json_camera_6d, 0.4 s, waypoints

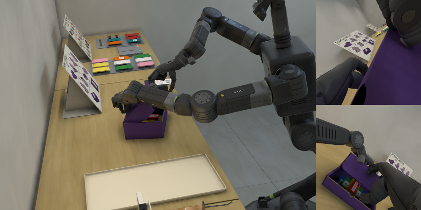R 16 -71 1901, -20 91 37, -98 -17 -11, 62, tips 15 9 124, 24 86 125, 7 85 124, -10 40 66, -21 39 59. L -145 26 1958, -4 74 67, 54 58 -61, 0, tips 13 -48 122, 24 -53 125, 5 -52 126, -10 -42 59, -21 -41 53. Base. Camera 1643, -8 -92 -38
{"right": {"position": [0.016, -0.071, 1.901], "rotation": [0.040, 0.381, -0.924, -0.980, -0.165, -0.111], "gripper": 0.062, "thumb": [0.015, 0.009, 0.124], "index": [0.024, 0.086, 0.125], "middle": [0.007, 0.085, 0.124], "ring": [-0.010, 0.040, 0.066], "little": [-0.021, 0.039, 0.059]}, "left": {"position": [-0.145, 0.026, 1.958], "rotation": [0.841, -0.336, 0.425, 0.540, 0.583, -0.607], "gripper": 0.000, "thumb": [0.013, -0.048, 0.122], "index": [0.024, -0.053, 0.125], "middle": [0.005, -0.052, 0.126], "ring": [-0.010, -0.042, 0.059], "little": [-0.021, -0.041, 0.053]}, "base": [0.000, 0.000, 0.000]}

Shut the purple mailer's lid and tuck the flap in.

{"right": {"position": [0.014, -0.060, 1.906], "rotation": [0.047, 0.378, -0.924, -0.986, -0.130, -0.103], "gripper": 0.072, "thumb": [0.015, 0.010, 0.124], "index": [0.025, 0.093, 0.125], "middle": [0.009, 0.097, 0.126], "ring": [-0.010, 0.040, 0.066], "little": [-0.021, 0.039, 0.059]}, "left": {"position": [-0.142, 0.028, 1.960], "rotation": [0.841, -0.339, 0.420, 0.539, 0.581, -0.610], "gripper": 0.000, "thumb": [0.016, -0.057, 0.119], "index": [0.023, -0.047, 0.122], "middle": [0.006, -0.043, 0.121], "ring": [-0.010, -0.042, 0.057], "little": [-0.021, -0.041, 0.052]}, "base": [0.000, 0.000, 0.000]}
